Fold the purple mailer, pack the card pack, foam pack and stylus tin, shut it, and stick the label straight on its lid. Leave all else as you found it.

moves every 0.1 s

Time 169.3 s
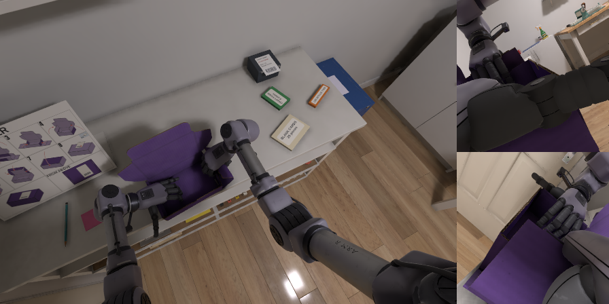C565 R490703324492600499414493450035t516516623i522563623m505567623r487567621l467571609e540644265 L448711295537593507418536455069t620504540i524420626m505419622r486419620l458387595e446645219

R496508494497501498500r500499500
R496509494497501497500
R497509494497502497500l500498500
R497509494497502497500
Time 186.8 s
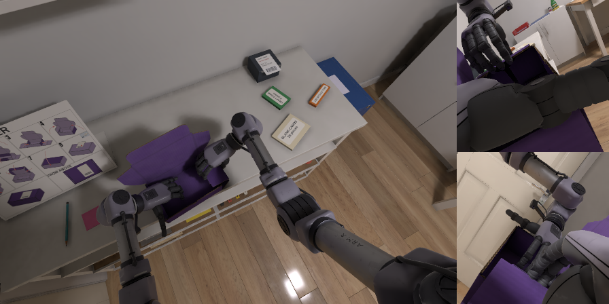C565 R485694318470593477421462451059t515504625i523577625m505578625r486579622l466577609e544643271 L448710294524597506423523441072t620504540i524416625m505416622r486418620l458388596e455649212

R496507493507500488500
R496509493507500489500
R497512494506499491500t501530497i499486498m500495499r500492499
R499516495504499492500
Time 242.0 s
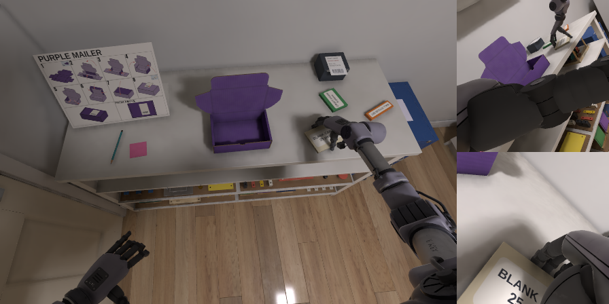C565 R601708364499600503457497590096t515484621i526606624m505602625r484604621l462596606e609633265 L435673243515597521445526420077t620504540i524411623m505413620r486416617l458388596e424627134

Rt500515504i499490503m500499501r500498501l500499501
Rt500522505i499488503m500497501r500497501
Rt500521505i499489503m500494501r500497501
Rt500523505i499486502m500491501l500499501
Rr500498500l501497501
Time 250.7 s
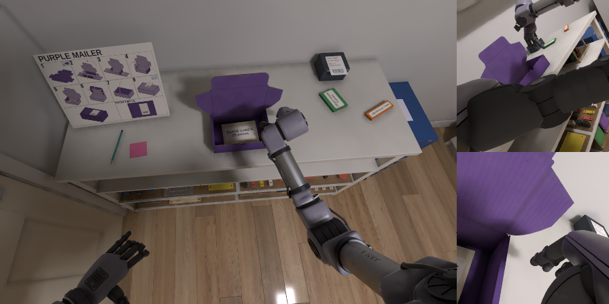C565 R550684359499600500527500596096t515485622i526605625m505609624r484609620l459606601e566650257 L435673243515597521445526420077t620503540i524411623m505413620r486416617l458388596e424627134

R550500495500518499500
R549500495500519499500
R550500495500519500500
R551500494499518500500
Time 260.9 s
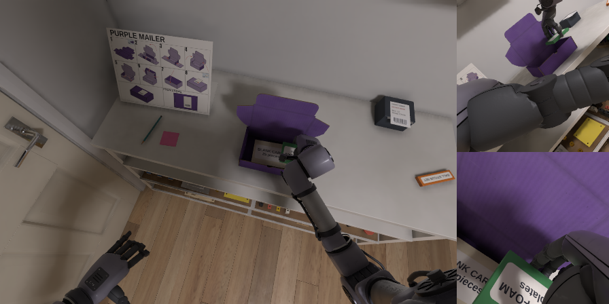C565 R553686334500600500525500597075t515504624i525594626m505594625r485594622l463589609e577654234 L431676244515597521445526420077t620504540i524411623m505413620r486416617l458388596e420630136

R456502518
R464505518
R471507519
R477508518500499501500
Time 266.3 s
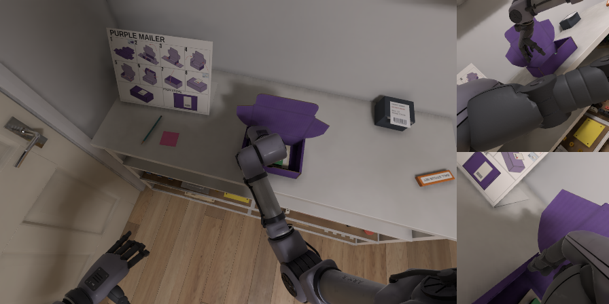C565 R517686341500600500489500599091t515493624i525596627m505601625r484601622l461597606e541654240 L431676244515597521445526420077t620503540i524411623m505413620r486416617l458388596e420630136

B495494490
B488483475
B479471459
B472463447
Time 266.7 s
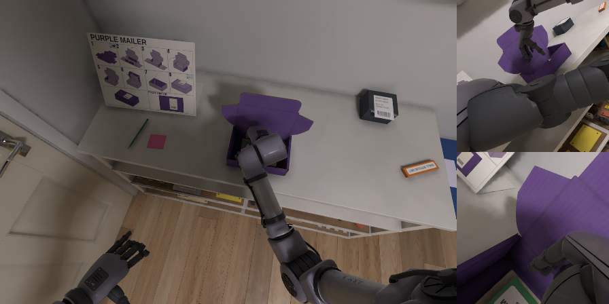C565 R521684340500600500490500600091t515493624i525596627m505601625r484601622l461597606e544652239 L433673245515597521445526421077t620504540i524411623m505413620r486416617l458388596e421627137

B466457437
B465456434
B467457436
B471462444
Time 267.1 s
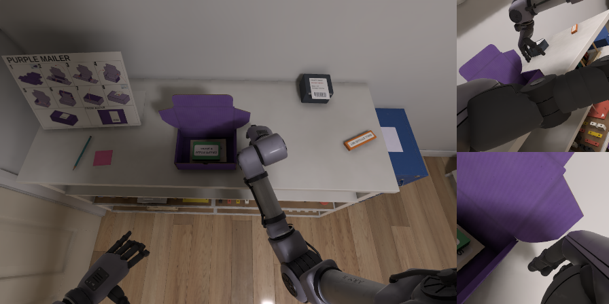C566 R521684339500600500489500599091t515493624i525596627m505601625r484601622l461597606e548652237 L435673243515597521445526420077t620503540i524411623m505413620r486416617l458388596e425628137

B477471457
B486482474
B495493489
hold
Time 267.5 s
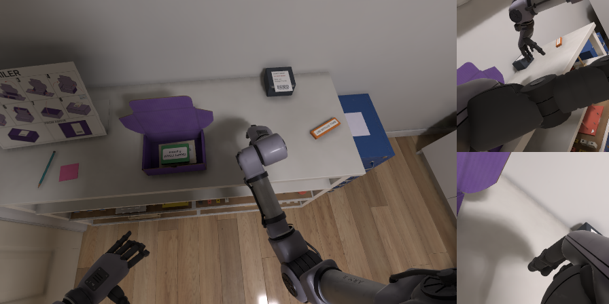C565 R524683340500600500489500599091t515493624i525596627m505601625r484601622l461597606e547651240 L437673244515597521445526420077t620503540i524411623m505413620r486416617l458388596e426627136

hold
hold
hold
hold
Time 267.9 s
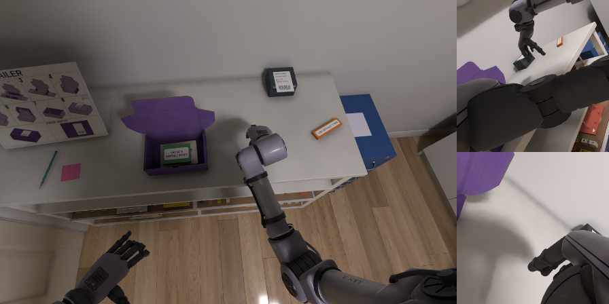C565 R523683340500600500489500599091t515493624i525596627m505601625r484601622l461597606e547651240 L437672244515597521445526420077t620504540i524411623m505413620r486416617l458388596e426627136

R502500501t500501500i501507498l500499501
R516500503500498500500t500505500i500504498m500496500r500496500l501496502
R531500506500496500500t500508500i500500498m500493500r501493500l501493503
R542500509500494500500t500510500i500495499m500490500r501490500l502492503
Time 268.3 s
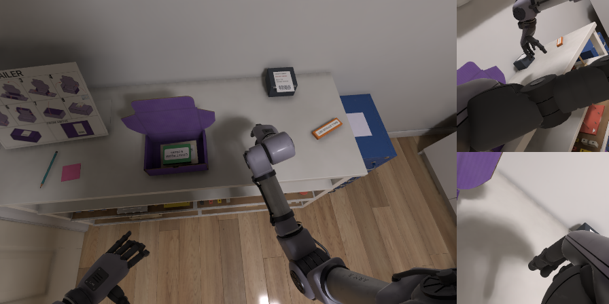C565 R530683342500600500486500599085t515498624i525597627m505598625r485597622l462593608e555652242 L437672244515597521445526420077t620503540i524411623m505413620r486416617l458388596e426627136

R547500510500493500500t500510500i500494499m500489500r501490500l501496502
R548500510500493500500t500505500i499493499m500495500r500495500l501496501
R550500510500493500500t500504500i500497500m500495500r500496500
R550499510500494500500i500496500m500497500
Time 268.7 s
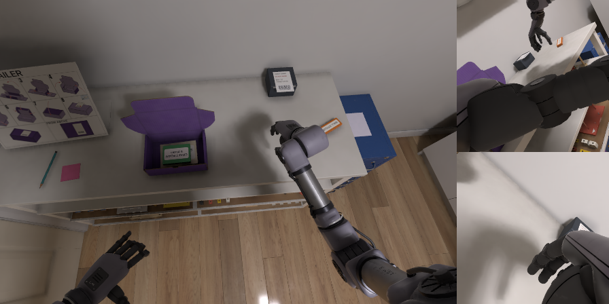C565 R551683346500600500475500597068t515506624i524589626m505588625r486588622l464584611e583650247 L437672244515597521445526420077t620504540i524411623m505413620r486416617l458388596e425627136

R550499511500494500500t500501500i500499500m500499500r500498500
R549500511500493500500t500508500i500495500m500499500r500499500
R548500510500493500500t500501500i500500499l499505499
R548500510500494501500i500501500l499503499
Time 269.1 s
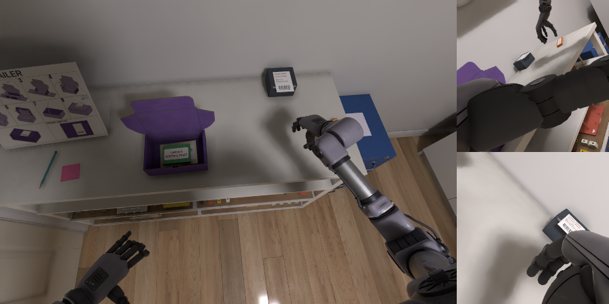C565 R572683351500600499466501594060t515511624i524586625m505586625r486586622l464583611e611637253 L437672244515597521445526420077t620503540i524411623m505413620r486416617l458388596e425627136

R549500510501494501500i500499500l499503499
R550500510501493500500l499502499
R549500510500493500500l499503499
R548500511500494500500
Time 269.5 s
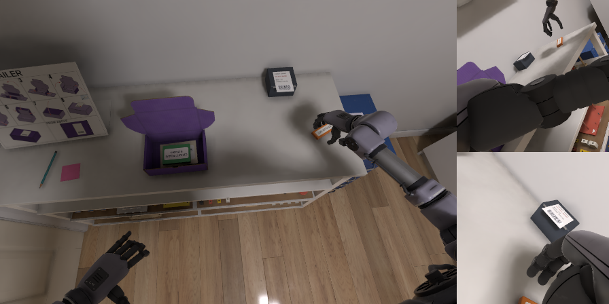C565 R594683355500600500456500590062t515509624i524585625m505586625r486586622l464583611e629618258 L437672244515597521445526420077t620504540i524411623m505413620r486416617l458388596e425627136

R547500510500494500500
R542500509500494500500
R536500508500495500500
R520500504
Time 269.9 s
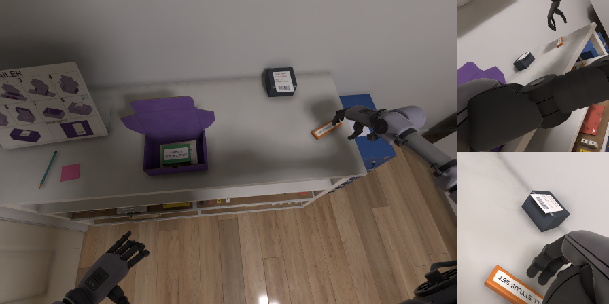C565 R612683360500600500448500586062t515509624i524585625m505586625r486586622l464583611e634608263 L437672244515597521445526420077t620504540i524411623m505413620r486416617l458388596e425627136

R507500501500499500500
hold
hold
hold
R500500500
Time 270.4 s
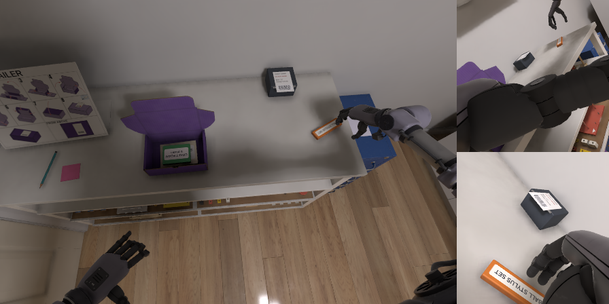C565 R614683360500600500448500585062t515509624i524585625m505586625r486586622l464583611e634607264 L437672244515597521445526420077t620503540i524411623m505413620r486416617l458388596e426627136

R497505505
R492514515
R486522523
R484524526
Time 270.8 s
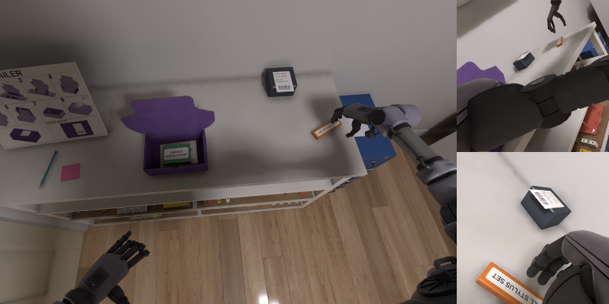C565 R611688365499600500448500585062t515509624i524585625m505586625r486586622l464583611e625618268 L437672244515597521445526420077t620504540i524411623m505413620r486416617l458388596e426627136

R486525523
R490524515
R494523509
R497520504
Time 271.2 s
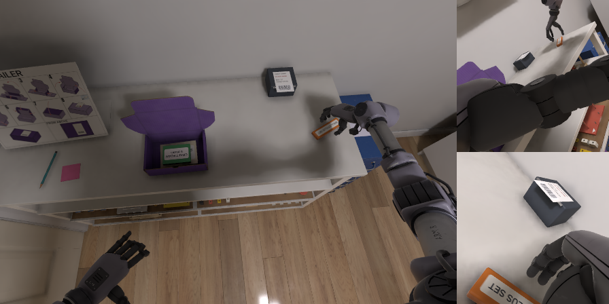C565 R606699373499600500447500585062t515509624i524585625m505586625r486586622l464583611e609626277 L437672244515597521445526420077t620503540i524411623m505413620r486416617l458388596e426627136

R499518501
R500517500
R500512500
R500505500
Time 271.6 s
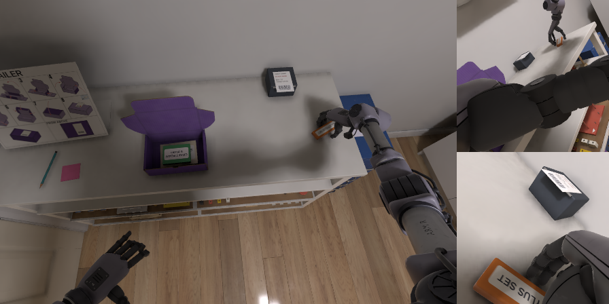C565 R606705373499600500448500585062t515509624i524585625m505586625r486586622l464583611e604627281 L437672244515597521445526420077t620504540i524411623m505413620r486416617l458388596e426627136

hold
hold
hold
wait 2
R500500501
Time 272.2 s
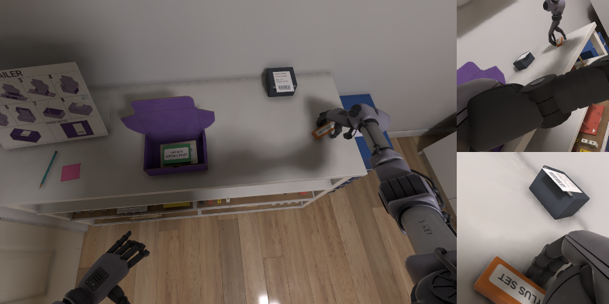C565 R606706373500600500448500585062t515509624i524585625m505586625r486586622l464583611e604627281 L437672244515597521445526420077t620504540i524411623m505413620r486416617l458388596e426627136

hold
R500500501
hold
hold
Rt500502500i500498500m500498500r500498500l499504499
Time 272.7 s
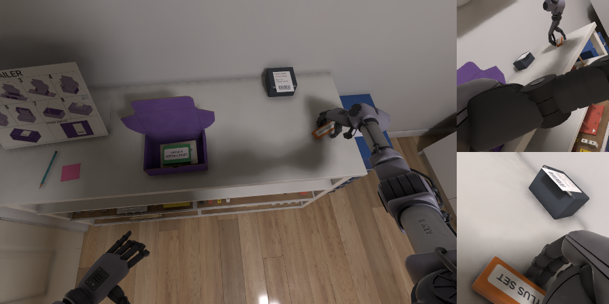C565 R606706373500600500448500585062t515509624i524585625m505586625r486586622l464583611e603626281 L437672244515597521445526420077t620504540i524411623m505413620r486416617l458388596e426627136

Rt500505500i500495500m500495500r500495500l500501499
Rt500509500i499492500m500492500r501492500l501497499
Rt500510500i499490500m500490500r501490500l501493499
Rt500511500i499489500m500489500r501489500
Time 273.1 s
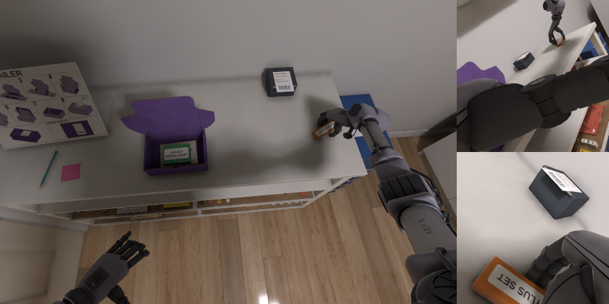C565 R606706373500600500448500585046t515517624i523577625m505578625r486578622l465579610e603626281 L437672244515597521445526420077t620503540i524411623m505413620r486416617l458388596e426627136

Rt500510500i499489500m500489500r501489500l501495499
Rt500506500i499489500m500489500r501489500l501493500
Rt500503499i500499499m500501499r500499500l502491500
Rt500510498i500498499m500502499r500498499
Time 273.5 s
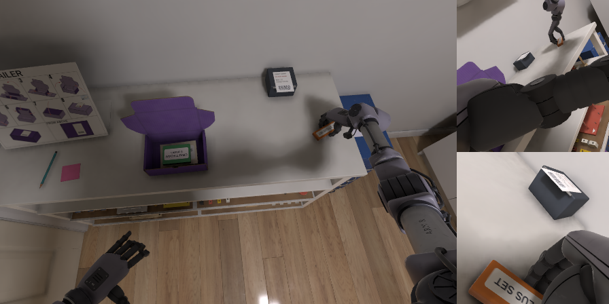C565 R606706373500600500448500585037t515518625i522569626m505569626r487569622l467571610e603626281 L437672244515597521445526420077t620504540i524411623m505413620r486416617l458388596e426627136

Rt501517496i500497498m500501498r500498499
Ri500494498m500498499r500498499
Rt500516497i499492498m500495499l500498500
Ri499491498
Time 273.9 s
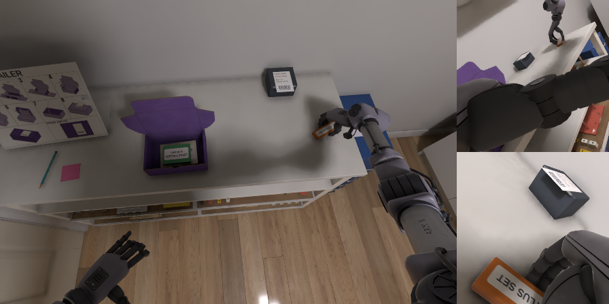C565 R606706373500600500448500585036t516521624i523572625m505572625r487571622l468567610e603627281 L437672244515597521445526420077t620503540i524411623m505413620r486416617l458388596e426627136

Rr500498499
Rm500496499
R500497500
R500486500
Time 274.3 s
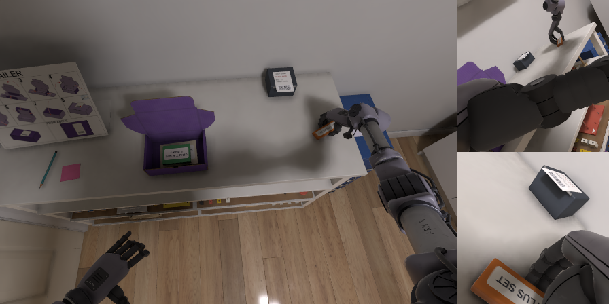C565 R606706373500600500448500585036t515521624i523571625m505571625r487571621l468566610e603627281 L437672244515597521445526420077t620504540i524411623m505413620r486416617l458388596e426627136

R501473500
R500460500500501500500
R496455498500502500500t501515497r500499500
R483461493500507500500
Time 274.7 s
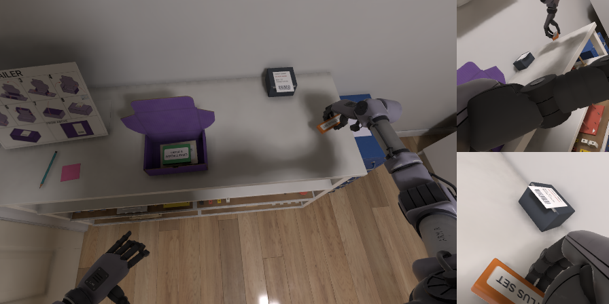C565 R606693373500600500449500586036t515521624i523571625m505571625r487571621l468566610e614624274 L437672244515597521445526420077t620503540i524411623m505413620r486416617l458388596e426627136

R469473486499513501500
R459488481499516501500
R457497480500518500500
R455500480501519500500
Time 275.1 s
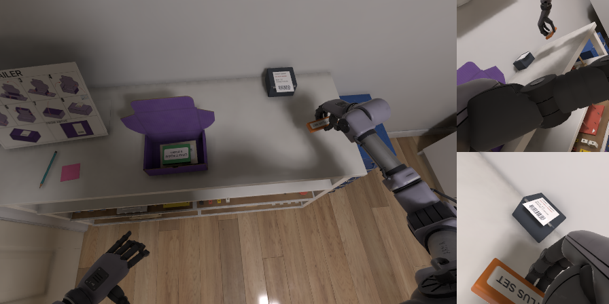C565 R592683367500600500466500594036t515521624i523571625m505571625r487572622l468566610e616629263 L437673244515597521445526420077t620504540i524411623m505413620r486416617l458388596e426627136

R456501481500518501500
R457501481500518501500
R457500482500518500500
R456500481500518500500
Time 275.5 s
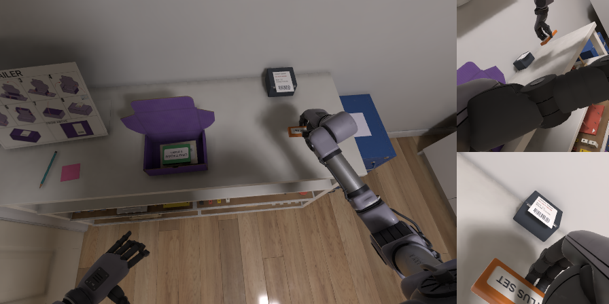C565 R571683357500600501497499600036t515521624i523571625m505571625r487572622l468566610e598643255 L437673244515597521445526420077t620504540i524411623m505413620r486416617l458388596e426627136

R456500481499518500500
R461501483499516500500
R467501486500513500500
R480500491499508499500
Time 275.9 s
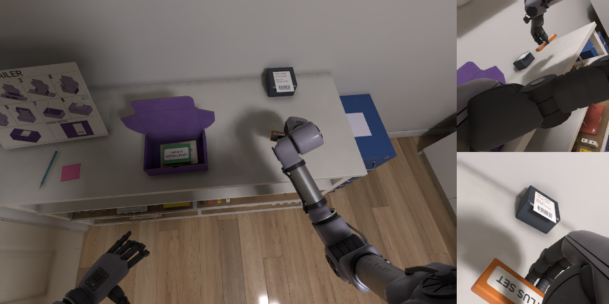C565 R554683350499600501522499598036t515521624i523571625m505571625r487572622l468566610e573651249 L437672244515597521445526420077t620503540i524411623m505413620r486416617l458388596e426627136

hold
R500500501500500500500
hold
hold
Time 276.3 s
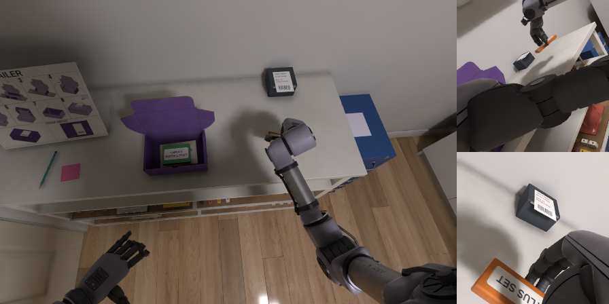C565 R553683349500600500524500597036t515521624i523571625m505571625r487572622l468566610e570651248 L437672244515597521445526420077t620504540i524411623m505413620r486416617l458388596e426627136

hold
Rt502515497
B500503504
B500509517
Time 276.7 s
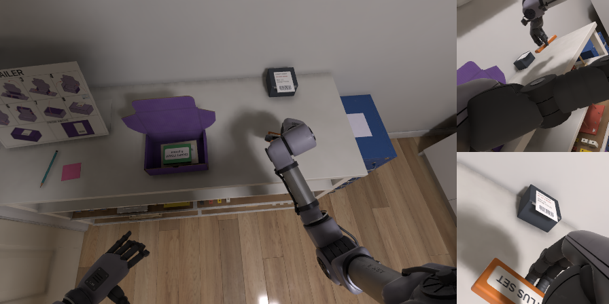C565 R552683349500600500523500597036t515521624i523571625m505571625r487572622l468566610e570651248 L436673243515597521446526420077t620503540i524411623m505413620r486416617l458388596e425627136

B500517534
B499525549
B498531559
B498534564
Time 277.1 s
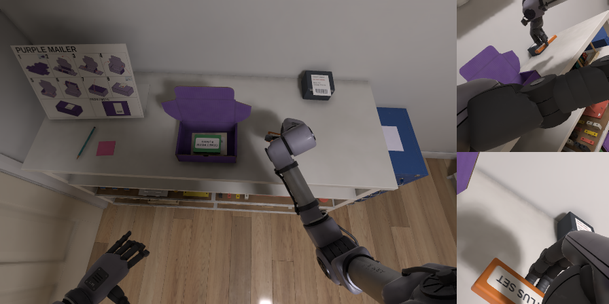C565 R548684349500600500521500598036t515521624i523571625m505571625r487572622l468566610e572653248 L436673240514597522448526419077t620504540i524411623m505413620r486416617l458388596e428628135

B498534564
B498531560
B499525548
B499517534
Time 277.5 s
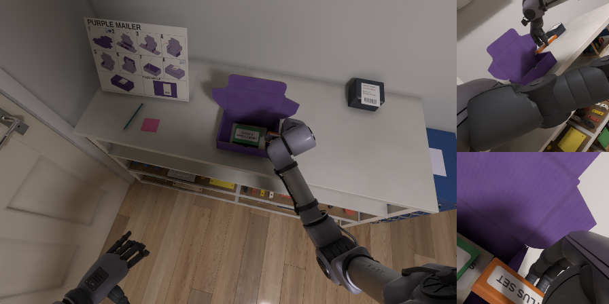C566 R549685346500600500522500597036t515521624i523571625m505571625r487572622l468566610e570653246 L435674240515597522447526419077t620503540i524411623m505413620r486416617l458388596e426628133

B500508517
hold
hold
hold
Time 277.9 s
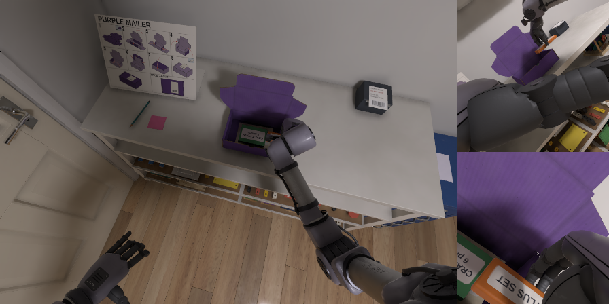C565 R551685346500600500523500597036t515521624i523571625m505571625r487572622l468566610e569654246 L436675241515597521446526420077t620503540i524411623m505413620r486416617l458388596e425629132

hold
hold
hold
R487500507
R472500513
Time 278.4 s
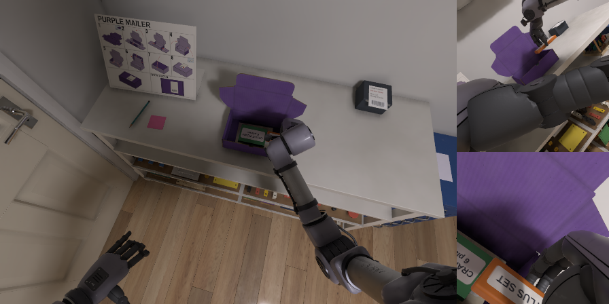C565 R549685347500600500523500597036t515521624i523571625m505571625r487572622l468566610e567654247 L436675240515597521446526420077t620504540i524411623m505413620r486416617l458388596e425629132

R462500518
R460501520
R465503520
R471505519
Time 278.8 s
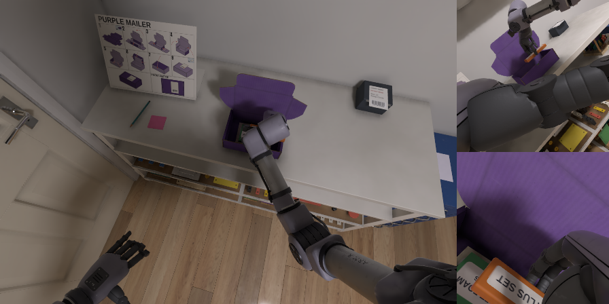C565 R532686356500600500523500597036t515521624i523571625m505571625r487572622l468566610e550651255 L436675241515597521446526420077t620503540i524411623m505413620r486416617l458388596e426629132

R476506518
R480506516
R488504510
hold
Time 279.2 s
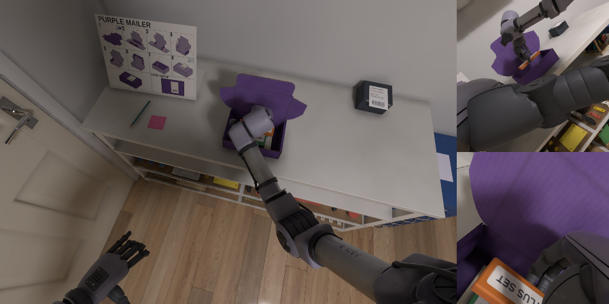C565 R524688362500600500523500597036t515521624i523571625m505571625r487572622l468566610e543647261 L436675241515597521446526420077t620504540i524411623m505413620r486416617l458388596e426629132

hold
R500500500
hold
R500501500
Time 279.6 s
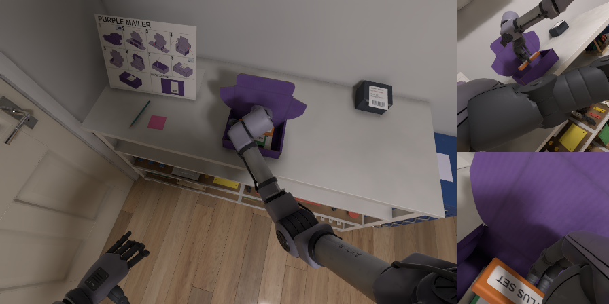C565 R524689362500600500523500597036t515521624i523571625m505571625r487572622l468566610e543647261 L436675241515597521446526420077t620503540i524411623m505413620r486416617l458388596e426629132

R501511500
R501521500
R500523500
R500517500
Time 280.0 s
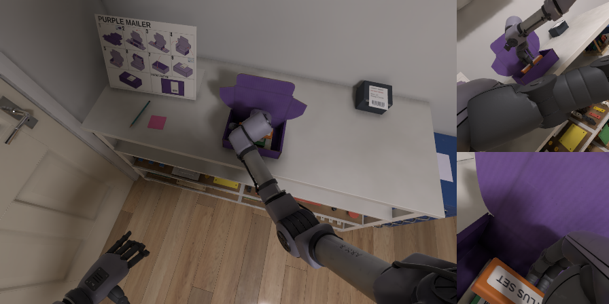C565 R524696362500600500523500597036t515521624i523571625m505571625r487572622l468566610e544647261 L436675240515597521446526420077t620504540i524411623m505413620r486416617l458388596e425629132

R500514500
R500513500
R500508500
hold
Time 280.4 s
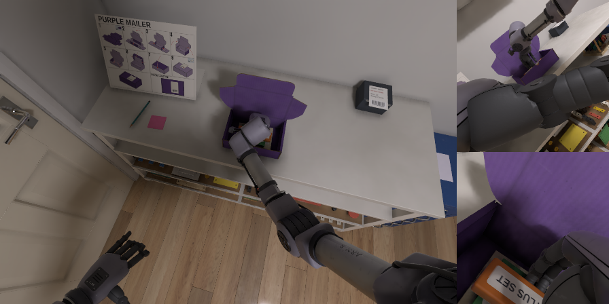C565 R524701362500600500523500597036t515521624i523571625m505571625r487572622l468566610e544647261 L436675240515597521446526420077t620504540i524411623m505413620r486416617l458388596e425629132

hold
hold
hold
Rt500508499i500496500m500498500
Rt500501500i500499500m500499500r500499500
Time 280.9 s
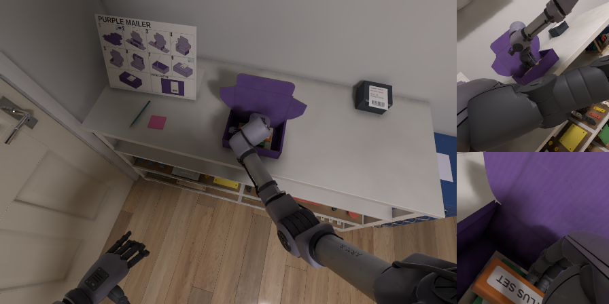C565 R524701362500600500523500597036t515521624i523571625m505572625r487572622l468566610e544647261 L436675241515597521446526420077t620503540i524411623m505413620r486416617l458388596e425629132

Rt500499500i500501500m500501500r500501500l500501500
hold
Rt500499500i500501500m500501500r500502500l500502500
Ri500501500m500502500r500502500l500502500
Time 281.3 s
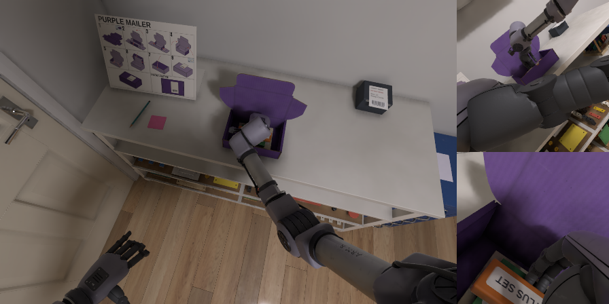C565 R524701362500600500523500597040t515518625i523573625m505573625r487573622l468567610e544647261 L436675241515597521446526420077t620504540i524411623m505413620r486416617l458388596e425629132

Rt500495500i500505500m500505500r500505500l499505500
Rt500493500i501508500m500508500r499508500l498511500
Ri501508500m500507500r499508500l497513500
Rl498510500
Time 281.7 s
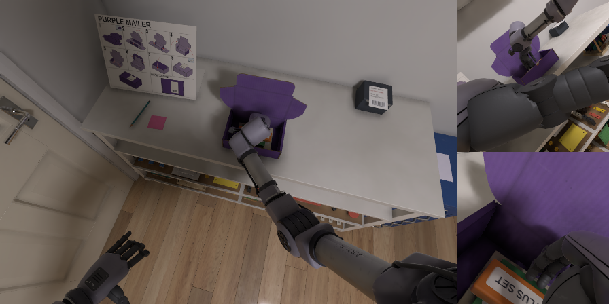C565 R524701362500600500523500597054t515512625i524581625m505581625r486582622l465580610e544647261 L436675241515597521446526420077t620503540i524411623m505413620r486416617l458388596e425629132

Rr500502500
Rm500501500
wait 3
R500486500
R500472500
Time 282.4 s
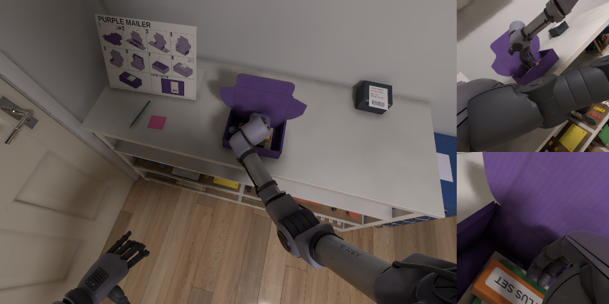C565 R524699362500600500523500597056t515511625i524582625m505582625r486583622l464583610e544647261 L436675240515597521446526420077t620503540i524411623m505413620r486416617l458388596e425629132

R501463499
R505461495
R516473482
R524486468
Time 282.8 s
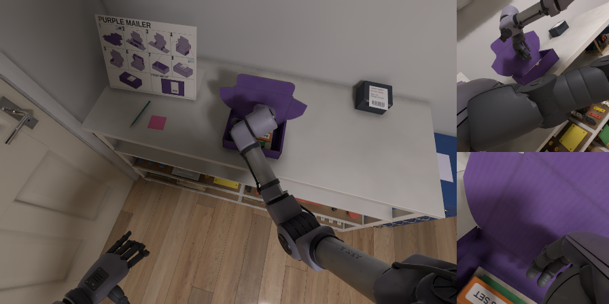C565 R527684359500600501523499597056t515511625i524582625m505582625r486583622l464583610e546649258 L435675241515597522446526420077t620504540i524411623m505413620r486416617l458388596e425629132

R516487461500496500500
R502482464500491500500
R497486470501486501500
R500495475502483502500
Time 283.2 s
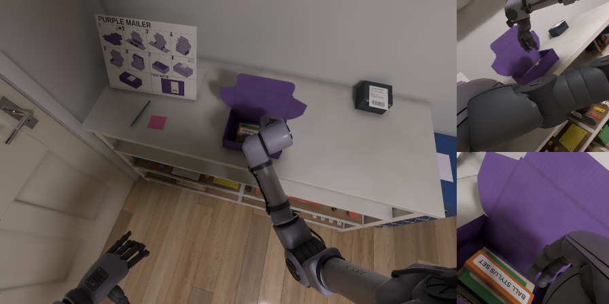C565 R530677344499600502511498599056t515511625i524582625m505582625r486583622l464583610e550653244 L435675241515597521446526420077t620504540i524411623m505413620r486416617l458388596e425629132

R503499477502482502500
R502500478502482502500
R501500478502482502500
R502499478502482502500
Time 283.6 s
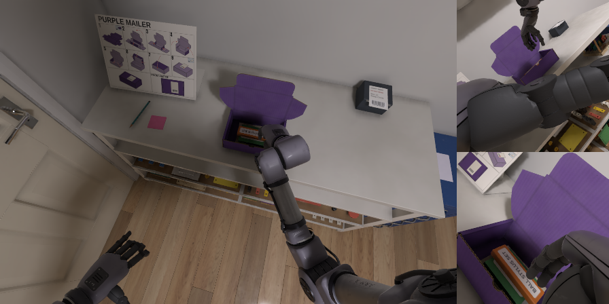C565 R531677334495600505484494598056t515511625i524582625m505582625r486583622l464583610e558655233 L436675241515597521446526420077t620503540i524411623m505413620r486416617l458388596e425629132

R503499478502482502500
R502499478502482502500
R502499478502482503500
R502500478502482503500
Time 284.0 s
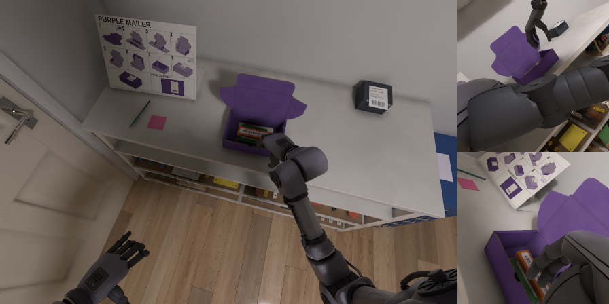C565 R532676324491599507458490590056t515511625i524582625m505582625r486583622l464583610e571655226 L436675240515597521446526420077t620504540i524411623m505413620r486416617l458388596e425629132

R502500478502481502500
R502499478502481502500
R503499479502482502500
R503499479502482503500
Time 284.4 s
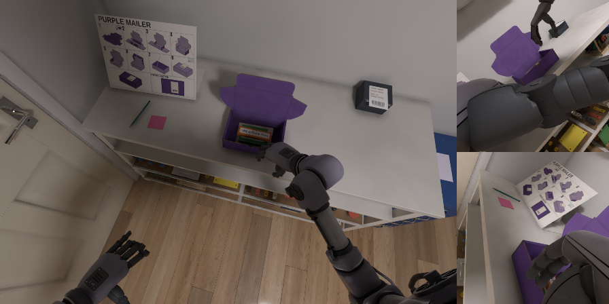C565 R533676315487599508435485574056t515511625i524582625m505582625r486583622l464583610e587652222 L436675241515597521446526420077t620503540i524411623m505413620r486416617l458388596e425629132

R502500478502482503500
R502500478502482502500
R502500478502481502500
R503500478502481503500
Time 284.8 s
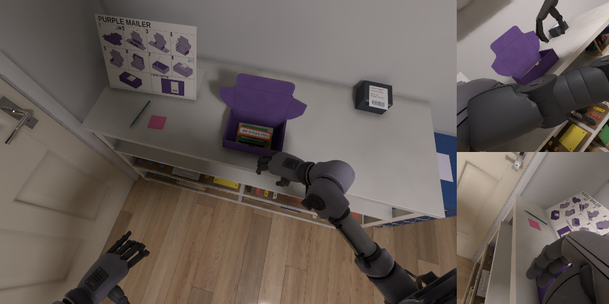C565 R533676306482598507419481556056t515511625i524582625m505582625r486583622l464583610e604645221 L436675240515597521446526420077t620504540i524411623m505413620r486416617l458388596e425629132

R503499479502482503500
R502499479502482502500
R502500479501482502500
R502500479501482502500
